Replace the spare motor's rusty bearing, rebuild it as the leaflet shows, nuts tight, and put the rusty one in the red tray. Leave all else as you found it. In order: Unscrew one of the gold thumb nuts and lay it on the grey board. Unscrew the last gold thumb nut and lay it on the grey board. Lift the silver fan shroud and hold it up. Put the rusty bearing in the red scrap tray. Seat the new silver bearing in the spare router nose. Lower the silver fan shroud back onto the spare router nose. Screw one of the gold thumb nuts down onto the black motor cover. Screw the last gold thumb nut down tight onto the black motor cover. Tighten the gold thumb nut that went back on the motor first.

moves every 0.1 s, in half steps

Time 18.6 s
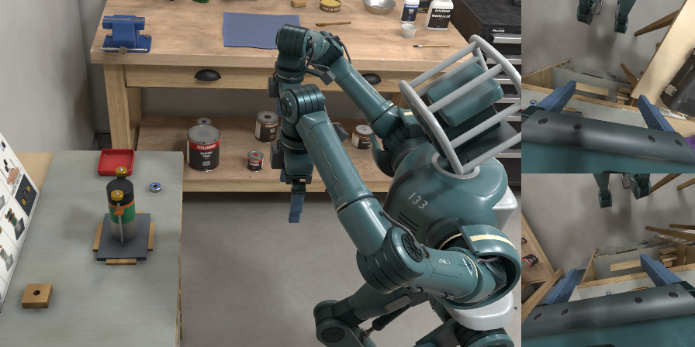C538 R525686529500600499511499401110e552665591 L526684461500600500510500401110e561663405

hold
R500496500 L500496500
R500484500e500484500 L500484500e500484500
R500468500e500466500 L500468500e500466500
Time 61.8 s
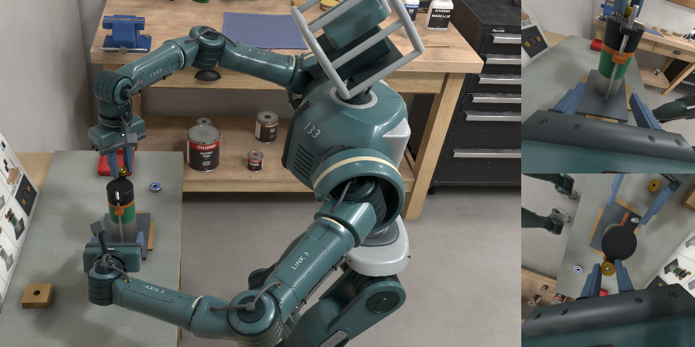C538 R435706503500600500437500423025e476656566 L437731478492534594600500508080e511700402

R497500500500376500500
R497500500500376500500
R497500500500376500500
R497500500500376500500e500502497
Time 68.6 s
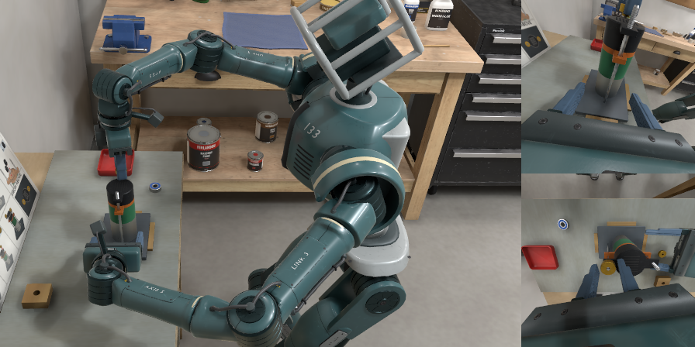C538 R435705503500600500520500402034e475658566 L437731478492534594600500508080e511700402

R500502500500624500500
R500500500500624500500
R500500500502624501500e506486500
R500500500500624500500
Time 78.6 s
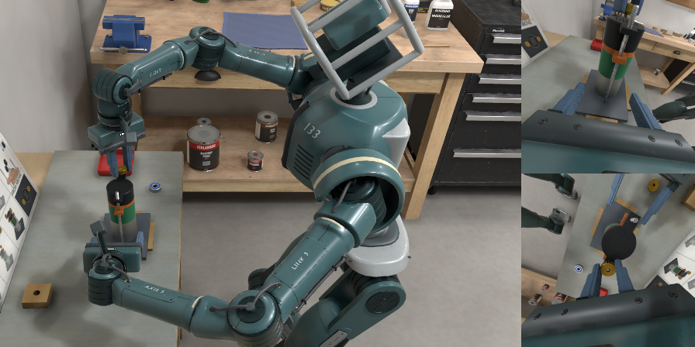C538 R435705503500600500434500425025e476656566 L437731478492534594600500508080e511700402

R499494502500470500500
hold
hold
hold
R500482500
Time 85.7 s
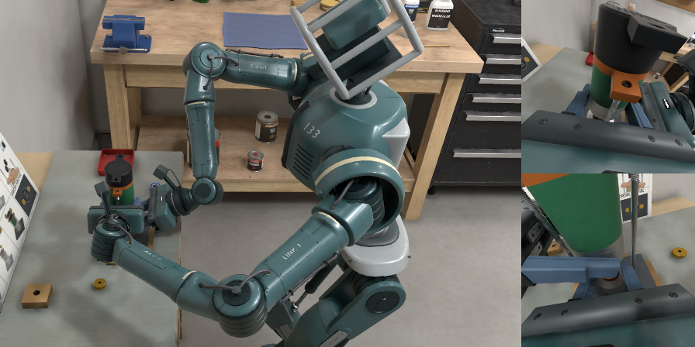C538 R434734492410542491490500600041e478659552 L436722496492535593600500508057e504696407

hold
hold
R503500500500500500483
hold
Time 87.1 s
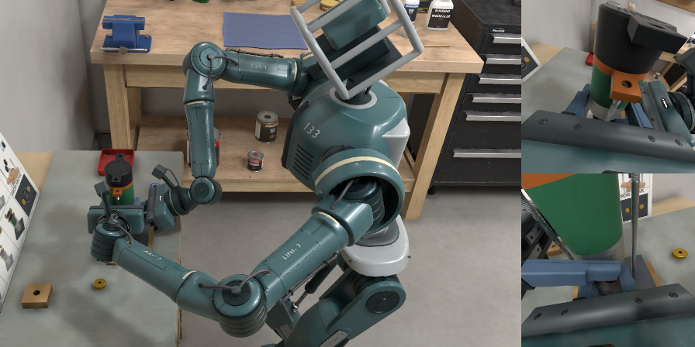C538 R434733492410542491490500600031e477659552 L436722496492535593600500508057e504696407

hold
hold
R503492500
R508486499
R526486501
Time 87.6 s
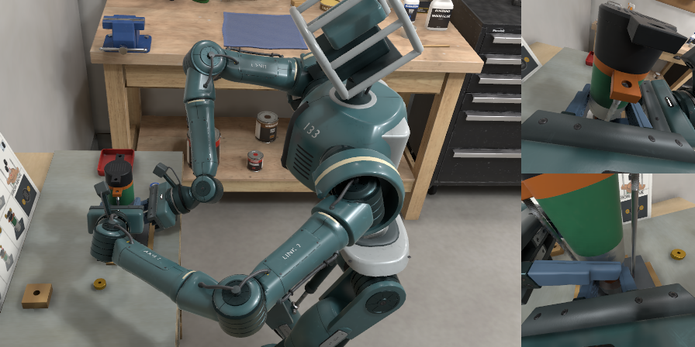C538 R435732492410542491490500600031e478659553 L436722496492535593600500508057e504696407

R544492504
R560492507
R562492512501500498500e507486492
R540490533502496491500e502470528
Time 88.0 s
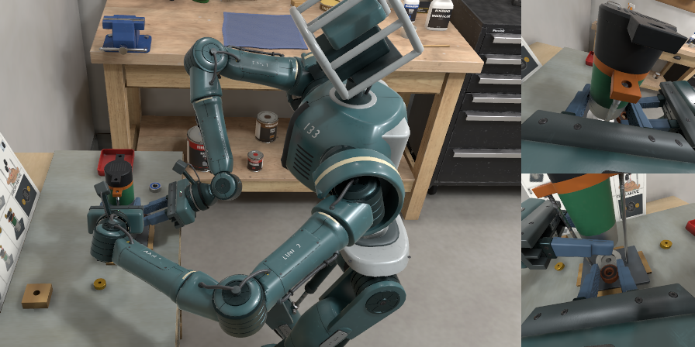C538 R447730494410543491490500599031e478657552 L436722496492535593600500508057e504696407

R511492557505490483500e497460570
R484492576505486476500e497456609
R470494580505484476500e505458619
R463494579505482476500e514466624
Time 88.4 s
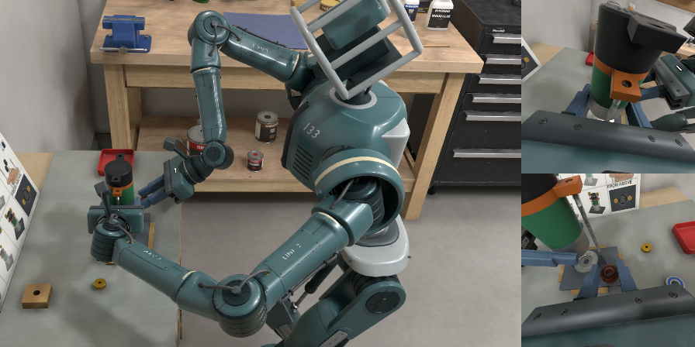C538 R443729509420557484479498598031e479648571 L436722496492535593600500508057e504696407

R464496577504482477500e514494635
R464496577502482483500e517528648
R464500577499480489500e524550646
R461502578497480495500e534556634
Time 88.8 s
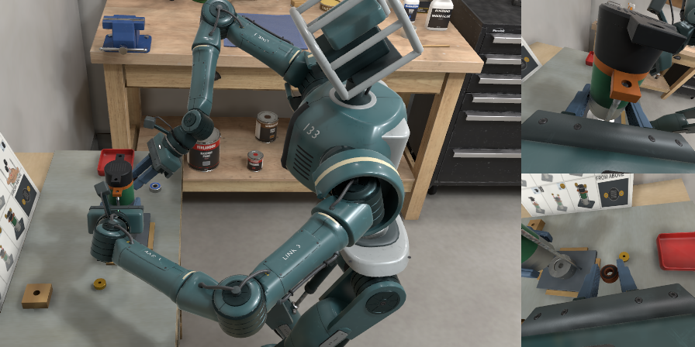C538 R435729525430566474466500594031e482652600 L436722496492535593600500508057e504697407

R461502575494480500500e542560619
R459504574493482508500e548564609
R458506572491482513500e551572593
R459510571490482518500e557576584
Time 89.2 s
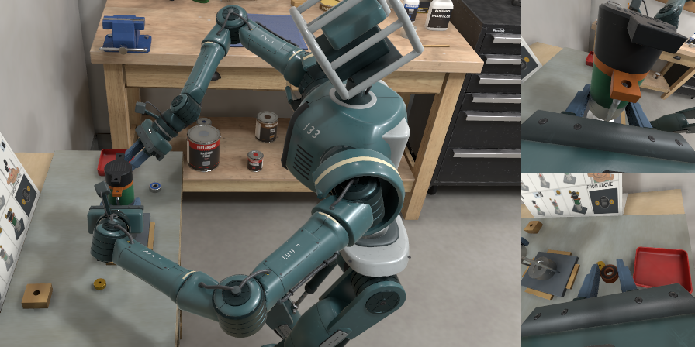C538 R427730539431562463455502589031e492665622 L436722496492535593600500508057e504696407

R459510571489484522500e560574574
R461508572489486522500e558568559
R462508571489486522500e554560545 Le501500498
R468506557491488519500e543546533
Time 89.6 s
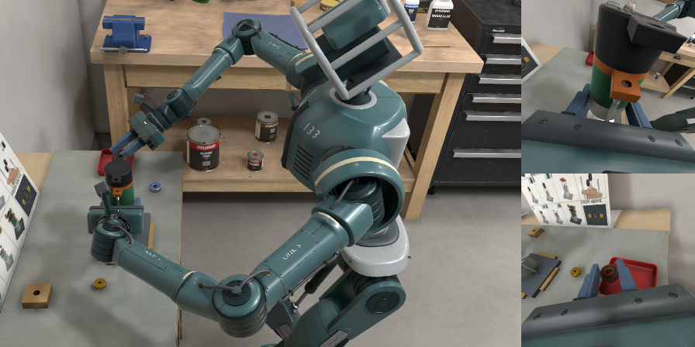C538 R418732555427546450444501583031e504679635 L436722496492535593600500508057e504696407

R477504541494492513500e527534518
R490500520e515520508 Le497494500
R496498507500500503500e506510502
Re500500500
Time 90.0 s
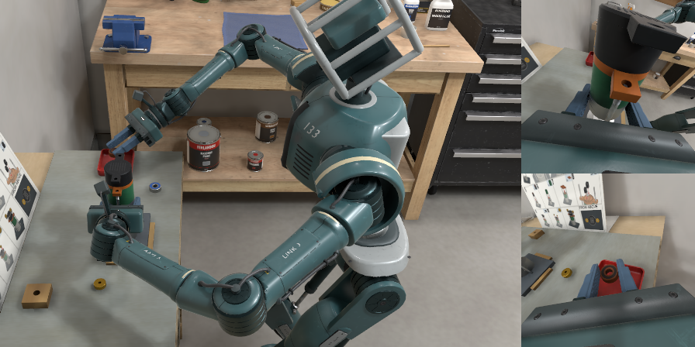C538 R416732559426542448442500581031e507683638 L436721496492535593600500508057e504696407

R501502498
hold
hold
hold
hold
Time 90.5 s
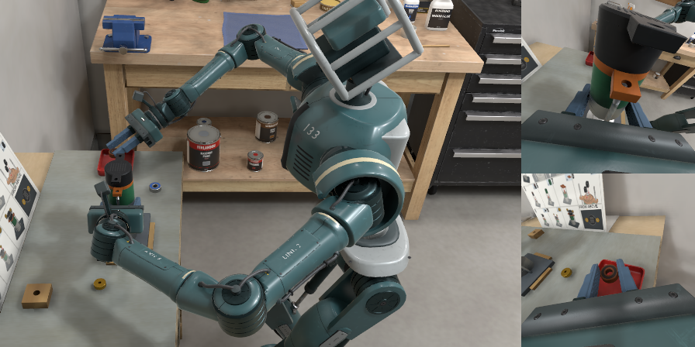C538 R416733559426542448442500582031e507683637 L436722496492535593600500508057e504696406

R500514503
R500528506e506530500
R502534507e510540501
R502530507e510536501
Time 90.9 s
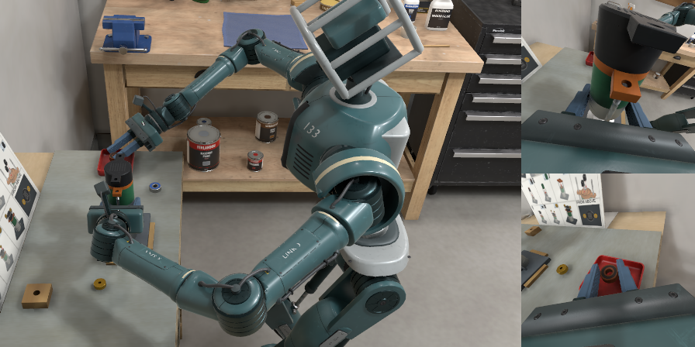C538 R415736560426543448442500582031e508688637 L436722496492535593600500508057e504695407

R502526504
R499520502
R500510500
R503504500500500500514
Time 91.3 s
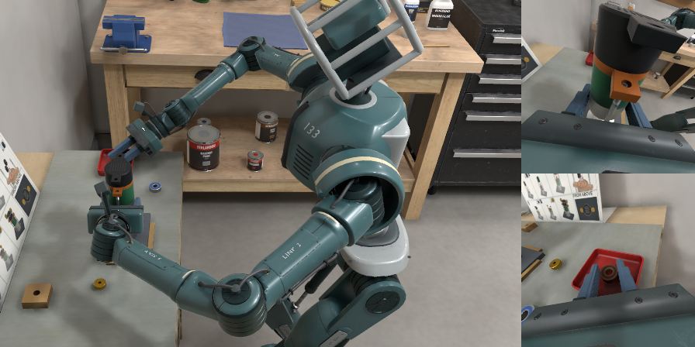C538 R415742560426542448442500582031e509693637 L436722496492535593600500508057e504696407

R503500500500500500513
hold
hold
R500500500
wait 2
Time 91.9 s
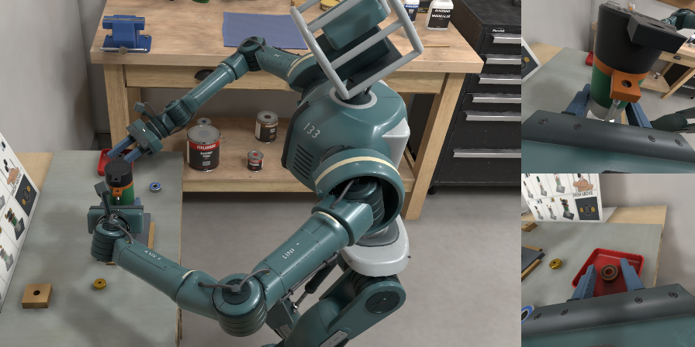C538 R415742560426542448442500582044e509693637 L436722496492535593600500508057e504696407

hold
R502482501500500500497
R503464500e503482505
R507448498500498500500e508476509
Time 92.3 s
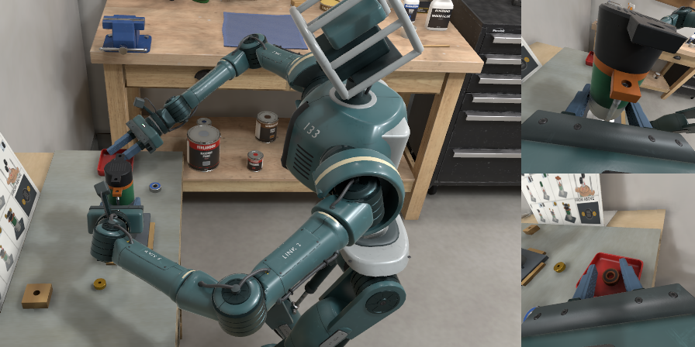C538 R416738560426542448442500582041e509691638 L436722496492535593600500508057e504696407

R518448495500496500500e511470512
R542462486500492500500e521478516
R567484479501488498500
R582498473501484498500
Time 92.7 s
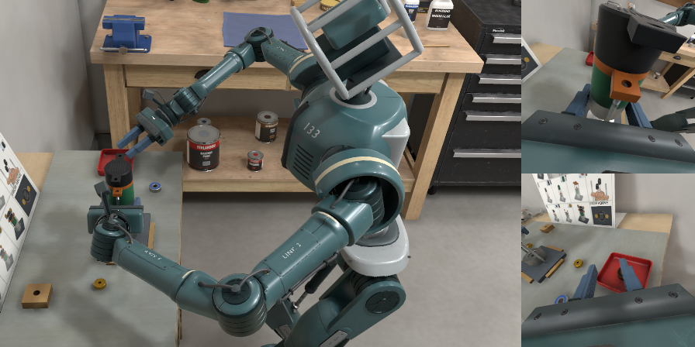C538 R426731557430543443437500578041e513687641 L436722496492535593600500508057e504696407

R583502472500482500500
R583504472498482499500
R583506472498484499500
R582514473500484500500
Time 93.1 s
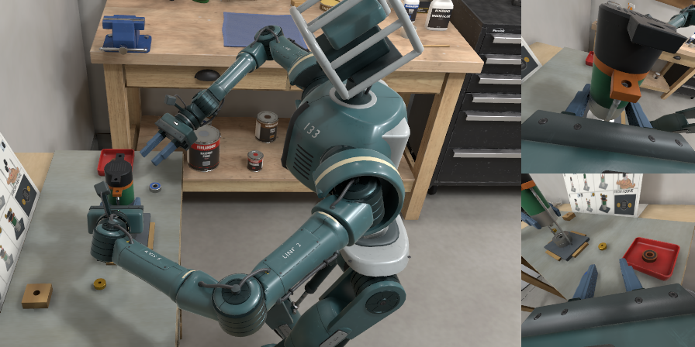C538 R443732551437543435428500570041e521686644 L436722496492535593600500508057e504696407

R575518475499484502500e533520511
R560518481499488502500e527520508
R542516486500492500500e519520503
R521508492e507508501
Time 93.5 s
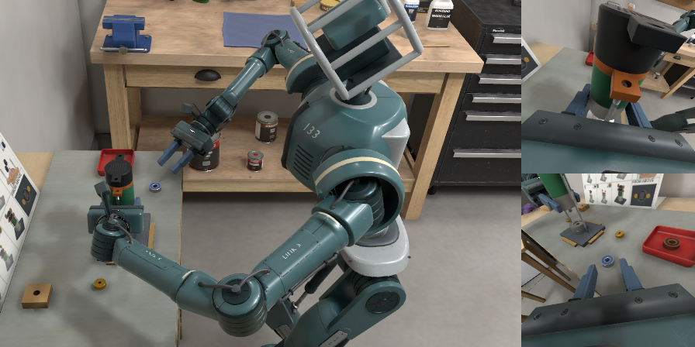C538 R454736548442543430423500564041e526690646 L436722496492535593600500508057e504696407

hold
hold
hold
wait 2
R494508492
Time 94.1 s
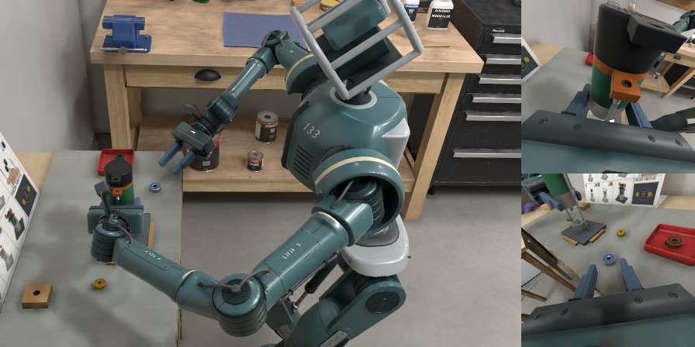C538 R454736548442543430423500564041e526690646 L436722496492535593600500508057e504696407

R486516482e485532490
R480524472
R477528469
R475520470e474542478
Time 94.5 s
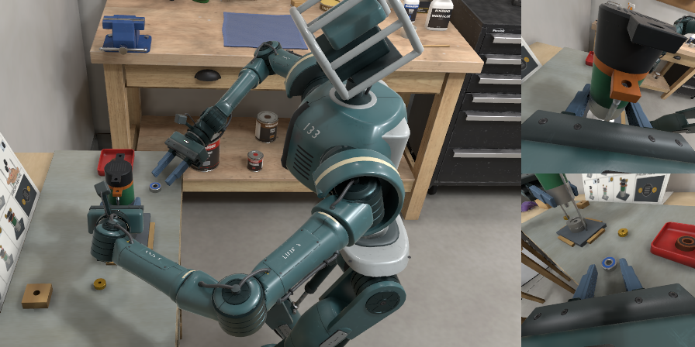C538 R450740543442543430423500564041e521698642 L436722496492535593600500508057e504696407

R479512476e480536480
R484506478e483528483
R485502481e486522485
R492500488
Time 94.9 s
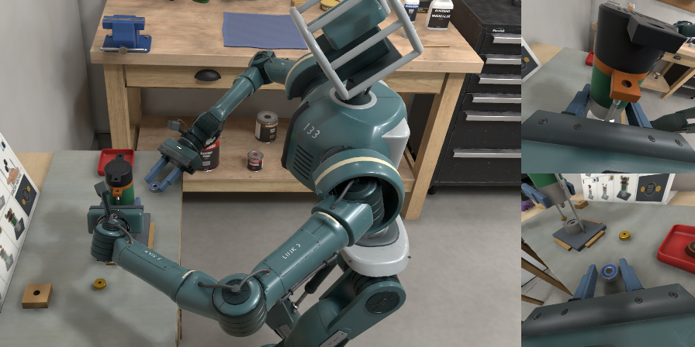C538 R446742538442543430423500564041e518704639 L436722496492535593600500508057e504696407

R498500496
hold
R500498500500500500484
hold
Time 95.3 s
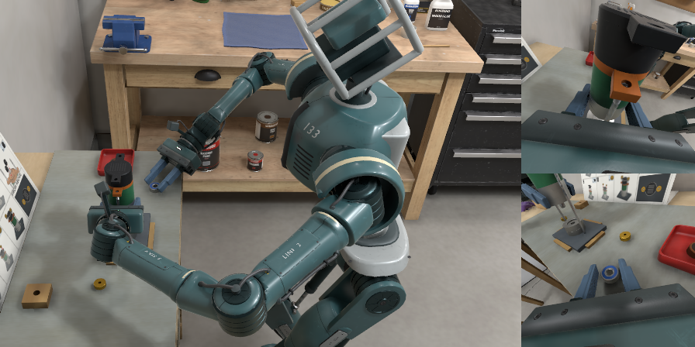C538 R446742537442543430423500564033e517705638 L436722496492535593600500508057e504696407

hold
R502500501
hold
R502500501500500500493
hold
R500500500500500500504
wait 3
R502482501
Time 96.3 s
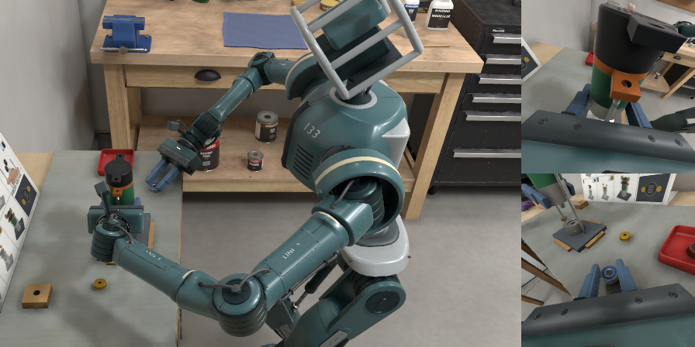C538 R446742537442543430423500564030e517705638 L436722496492535593600500508057e504696407

R501464498
R502450489503504497500
R505452473508510491500
R508464454513520482500
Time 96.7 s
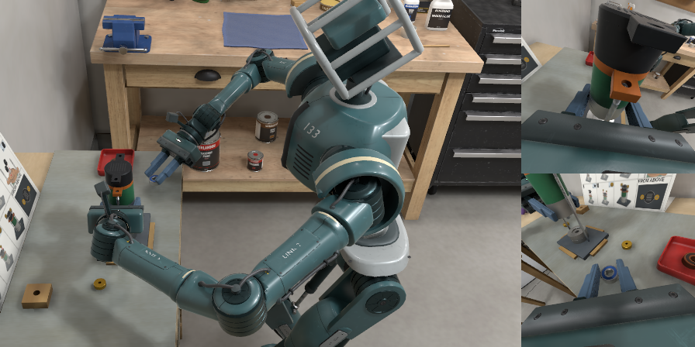C538 R446735536442545432424501565030e515703637 L436722496492535593600500508057e504696407

R510480440517528478500e420534430
R510488431518534479500
R510488431519538482500
R511490430514542491500
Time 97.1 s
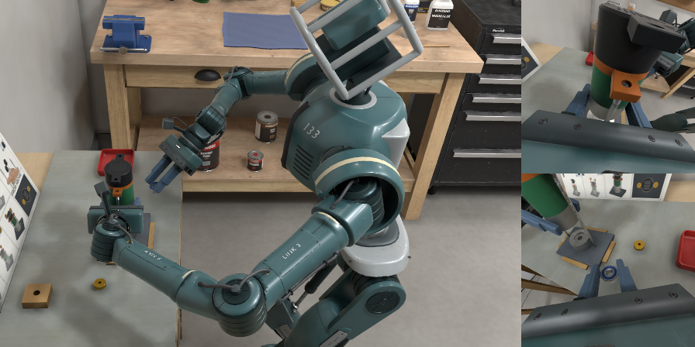C538 R448731521437562454443502582030e497711619 L436722496492535593600500508057e504696407

R508494430510542501500
R507496434503538508500e444510379
R509498441499534513500e433444404
R508500443497532519500e423388406
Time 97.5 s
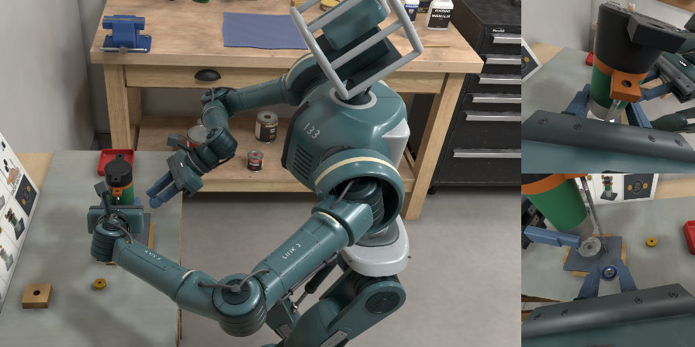C538 R449730509426562473464499593030e483711594 L436722496492535593600500508057e504696407

R505502440495532524500e433374385
R503502442493530526500e458400378
R504502453492524522500e483438392
R504500469492516515500e497468425
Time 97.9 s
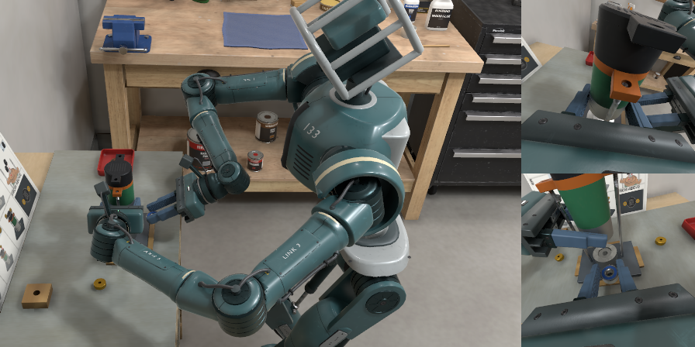C538 R450730495412545489487499599030e473691571 L436722496492535593600500508057e504696407

R502500486496508507500
hold
hold
hold
hold
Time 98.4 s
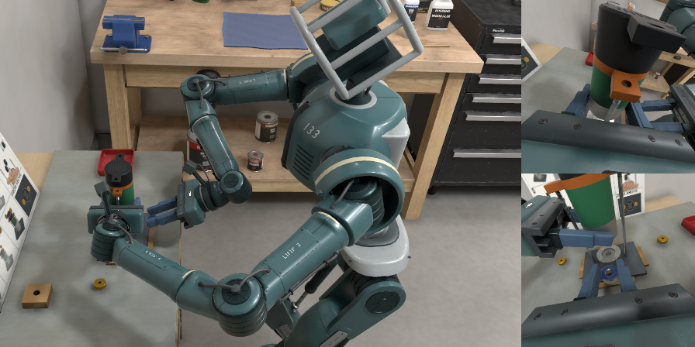C538 R450730493410542492491500600030e473689566 L436722496492535593600500508057e504696407

R484500500e498484499
R464500498e497468497
R450500496e497460497
R449502495e498460493
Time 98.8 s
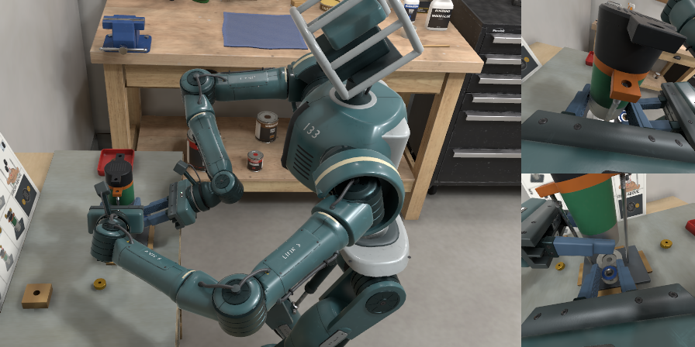C538 R444730493410542492491500600030e473684566 L436722496492535593600500508057e504696407

R453502496e498458490
R460502497e500466494
R466498497e501478493
R473500498
